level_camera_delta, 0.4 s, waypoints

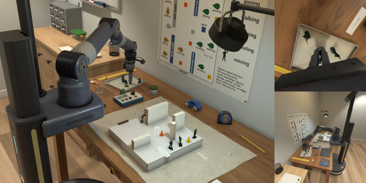R -30 826 1796, 1 100 -1, -8 -1 -100, 12. Base. Camera 861, 1 45 89, 100 -2 0

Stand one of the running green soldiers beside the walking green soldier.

R500456501500500500499 B499500500
